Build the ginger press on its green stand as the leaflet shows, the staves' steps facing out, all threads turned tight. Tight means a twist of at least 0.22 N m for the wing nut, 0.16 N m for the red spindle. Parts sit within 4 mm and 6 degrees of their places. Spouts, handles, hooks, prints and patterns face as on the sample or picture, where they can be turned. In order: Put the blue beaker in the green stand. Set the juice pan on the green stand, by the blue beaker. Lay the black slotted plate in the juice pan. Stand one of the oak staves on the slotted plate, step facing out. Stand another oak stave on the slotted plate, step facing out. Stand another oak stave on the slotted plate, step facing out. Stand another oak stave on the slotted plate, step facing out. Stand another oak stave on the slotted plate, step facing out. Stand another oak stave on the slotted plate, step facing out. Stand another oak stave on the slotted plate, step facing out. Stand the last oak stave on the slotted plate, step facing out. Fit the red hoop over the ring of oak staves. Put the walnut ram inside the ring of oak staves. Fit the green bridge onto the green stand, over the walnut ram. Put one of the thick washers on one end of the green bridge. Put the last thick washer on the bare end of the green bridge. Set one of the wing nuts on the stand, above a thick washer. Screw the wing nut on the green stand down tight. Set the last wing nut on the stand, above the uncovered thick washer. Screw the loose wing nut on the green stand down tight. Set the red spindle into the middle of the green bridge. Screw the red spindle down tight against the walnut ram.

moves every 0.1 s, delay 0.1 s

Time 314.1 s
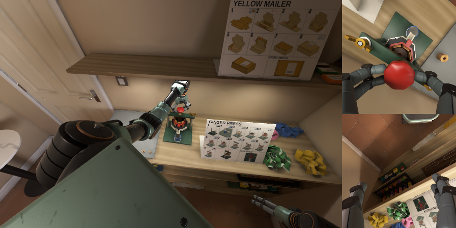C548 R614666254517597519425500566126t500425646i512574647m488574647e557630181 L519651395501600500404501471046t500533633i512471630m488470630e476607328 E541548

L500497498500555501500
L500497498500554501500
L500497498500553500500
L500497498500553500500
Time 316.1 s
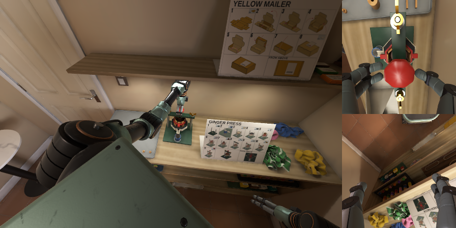C548 R614666254517597519425500566126t500425646i512574647m488574647e557630181 L519651395500600499524500597060t500539638i512462639m488462639e477606329 E541548

L499499499500497500500t500501500
L499499499500478500500t500501501
L499499499500458500500
L499499499500447500500
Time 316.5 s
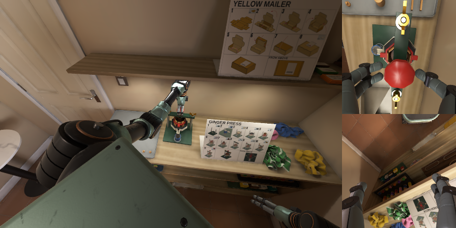C548 R614666254517597519425500566126t500425646i512574647m488574647e557630181 L519651395500600499504501600061t500539638i512462639m488462639e477606329 E541548

L499499499500445500500
L499499499500444500500
L500499498500444500500
L500498498500445500500
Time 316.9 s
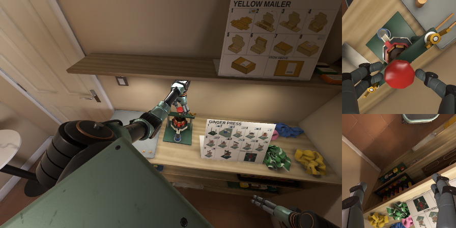C548 R614666254517597519425500566126t500425646i512574647m488574647e557630181 L519651395500600500433501575061t500539638i512462639m488462639e477606329 E541548

L500498498500444500500
L499499499500444500500
L499499499500444500500
L499499499500445500500
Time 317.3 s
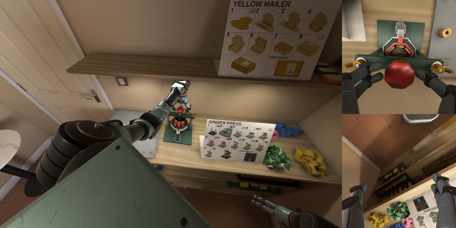C548 R614666254517597519425500566126t500425646i512574647m488574647e557630181 L519651395500600500400500505061t500539638i512462639m488462639e477606328 E541548

L500499499500445500500
L500499499500446500500
L500498499500444500500
L499499498500444500500
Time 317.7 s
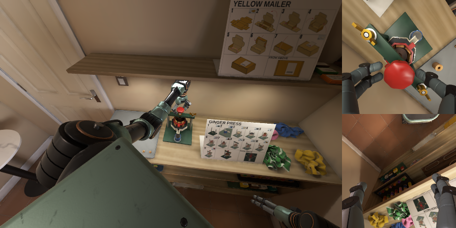C548 R614666254517597519425500566126t500425646i512574647m488574647e557630181 L519651395500600500426500433061t500539638i512462639m488462639e477606328 E541548

L499499498500445500500
L499499499500445500500
L500498499500445500500
L500499499500445500500
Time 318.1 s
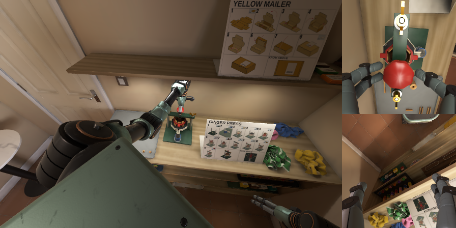C548 R614666254517597519425500566126t500425646i512574647m488574647e557630181 L519651395500600500495500400061t500539638i512462639m488462639e477606328 E541548

L500499499500444500500
L499499499501444500500
L499498499501444500500
L499499498500445500500
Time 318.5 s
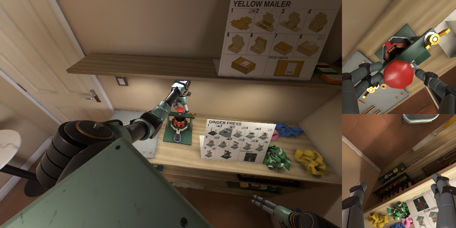C548 R614666254517597519425500566126t500425646i512574647m488574647e557630181 L519651395500600500567500426061t500539638i512462639m488462639e477606328 E541548

L499499498500444500500
L499499499500446500500
L500499499500445500500t500498497i500504494m500504494
L500499499500445500500t500495493i500505493m500505493
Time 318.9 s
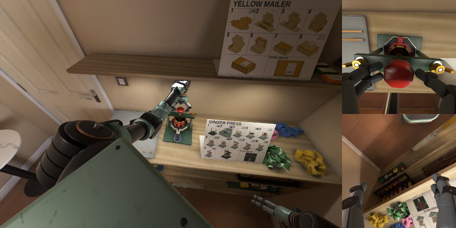C548 R614666254517597519425500566126t500425646i512574647m488574647e557630181 L519651395500600500600500495060t500539638i512462639m488462639e477606328 E541548

L500499499500449500500i500505493
L499498499501467500500i500505496m500504496
L499498499501486500500t500499498i500505498m500505498
Lt500500501i500499500
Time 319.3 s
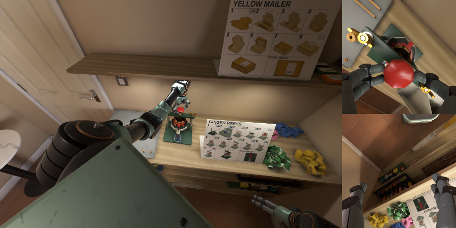C548 R614666254517597519425500566126t500425646i512574647m488574647e557630181 L519651395500600500586500551050t500535631i512468631m488468632e477606328 E541548

Lt500499504i500501500m500501500
Lt500492503i500505499m500504499
Lt500486499i500511497m500509498
Lt500485496i500511496m500510497
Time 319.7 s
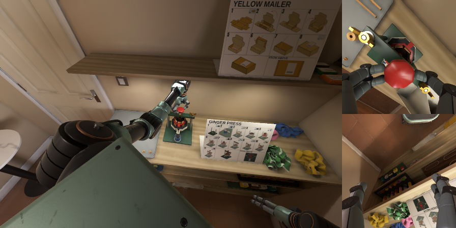C548 R614666254517597519425500566126t500425646i512574647m488574647e557630182 L519651395500600500586500552047t500533635i512469631m488469631e477606329 E541548

Lt500486494i500513495m500512495
L499499498500503500500t500486491
L499499498500522500500t500486492m500512496
L500499498500542500500i500512496
L500498499500553500500
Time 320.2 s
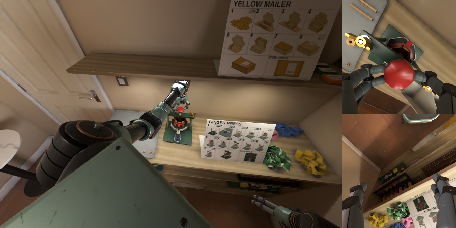C548 R614666254517597519425500566126t500425646i512574647m488574647e557630181 L519652395500600500594500534046t500533633i512470630m488470630e477607328 E541548

L500498499500555500500
L500498499500556500500
L500498499500556500500
L500498498500555500500
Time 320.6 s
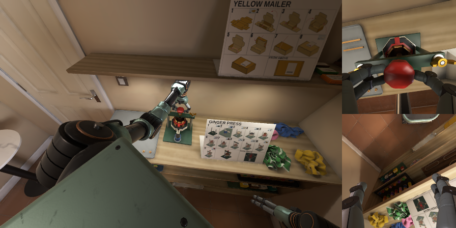C548 R614666254517597519425500566126t500425646i512574647m488574647e558630181 L519652395500600500591500458046t500533633i512470630m488470630e477606328 E541548

L500498498500555500500
L501498498500556500500
L501498498500555500500i500511497m500510497
L501498498500555500500
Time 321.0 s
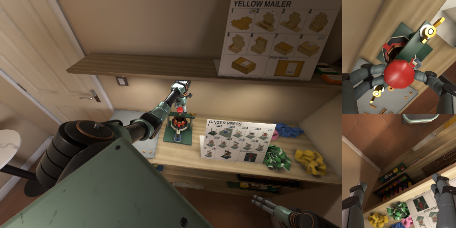C548 R614666254517597519425500566126t500425646i512574647m488574647e558630181 L519652395499600500535500406046t500533633i512470630m488470630e477606328 E541548

L501498498500556500500
L501498498500556500500
L501498498499557500500
L500498498499557500500
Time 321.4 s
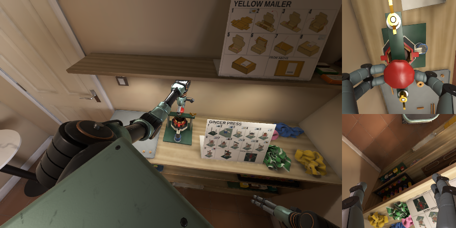C548 R614666254517597519425500566126t500425646i512574647m488574647e558630181 L519652395500600501458500409046t500533633i512470630m488470630e477607328 E541548

L500498497500555500500
L500498497500554500500
L500498497500555500500
L500498497500555500500
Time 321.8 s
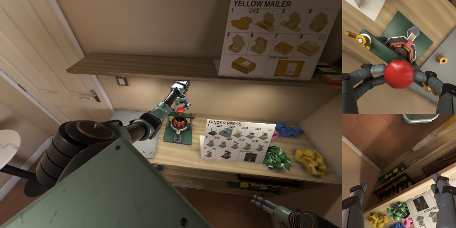C548 R614666254517597519425500566126t500425646i512574647m488574647e557630181 L519652395500600500406500466046t500533633i512470630m488470630e477607328 E541548

L500498497500555501500
L500498497500556501500
L500498497500555500500
L500497497500556500500
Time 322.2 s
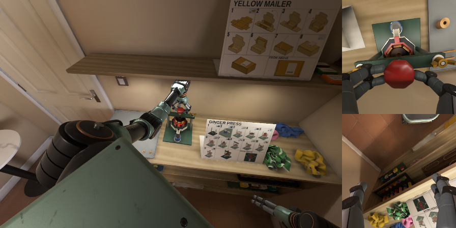C548 R614666254517597519425500566126t500425646i512574647m488574647e557630181 L519652395500600500409500542046t500533633i512470630m488470630e477606328 E541548

L500497497501555500500t500485492m500509498
L500498497501556501500
L499497498501555501500
L499497498500555500500
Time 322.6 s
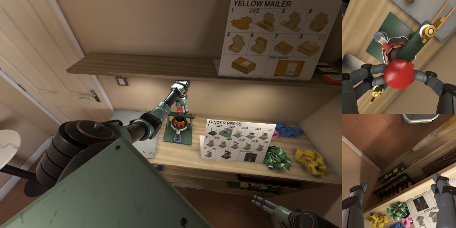C548 R614666254517597519425500566126t500425646i512574647m488574647e557630181 L519652394500600500465500594046t500533632i512470630m488470631e477607328 E541548

L499497498500552500500t500488495i500508499m500507499
L499497498501534500500t500496499i500503500m500503500
L499497498501514500500t500501501i500499500m500499500
Lt500502503i500498500m500498500
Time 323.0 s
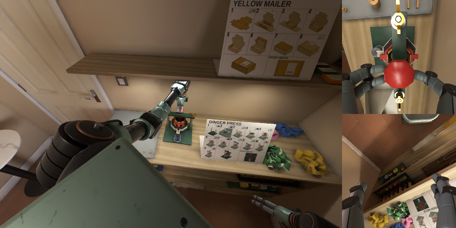C548 R614666254517597519425500566126t500425646i512574647m488574647e557630181 L519652394500600499523501597047t500534633i512469631m488470631e477606328 E541548

Lt500503504i500497502m500497501
Lt500504506i500496504m500496503
Lt500505505i500494507m500494507
Lt500500502
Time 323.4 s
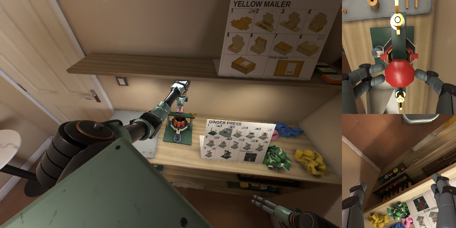C548 R614666254517597519425500566126t500425646i512574647m488574647e557630181 L519652395500600500524500597056t500538638i512465634m488466633e477606329 E541548

Lt500501499
hold
Lt500500499
Lt500500499
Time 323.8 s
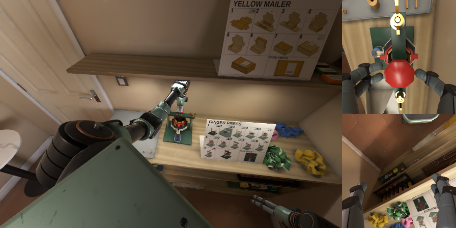C548 R614666254517597519425500566126t500425646i512574647m488574647e557630181 L519652395500600499524500597061t500540638i512462638m488462638e477606328 E541548

L500499499500497500500
L500499499500478500500
L500499499500458500500
L499499499500447500500
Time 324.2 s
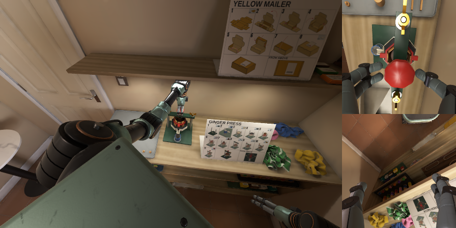C548 R614666254517597519425500566126t500425646i512574647m488574647e557630181 L519652395500600499504501600060t500539638i512462638m488462638e477606329 E541548

L499499498500446500500
L499498499500445500500
L500498499500444500500
L500499499500445500500
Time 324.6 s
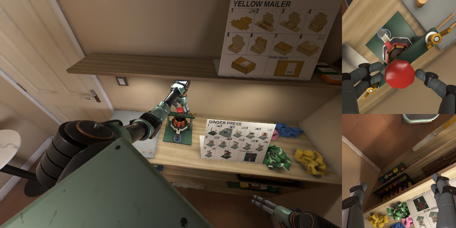C548 R614666254517597519425500566126t500425646i512574647m488574647e557630181 L519652395500600500433501574060t500539638i512462638m488462638e477606328 E541548

L499499498500444500500
L499499499500444500500
L499499499500446500500
L500499499500445500500
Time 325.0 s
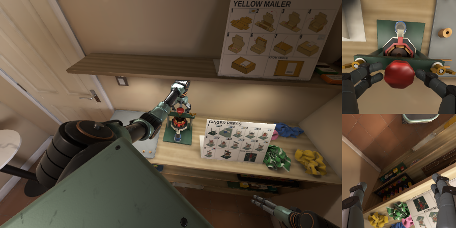C548 R614666254517597519425500566126t500425646i512574647m488574647e557630181 L519652395500600500400500504060t500539638i512462638m488462638e477607328 E541548

L500499498500446500500
L500498499500445500500
L499499499500445500500
L499499499500445500500
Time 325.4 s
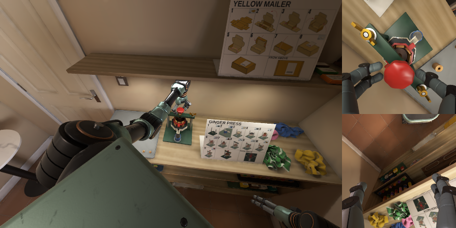C548 R614666254517597519425500566126t500425646i512574647m488574647e557630181 L519652395500600500426500433060t500539638i512462638m488462638e477606328 E541548

L499499498500445500500
L499498499500445500500
L500499499500444500500
L500499499500445500500
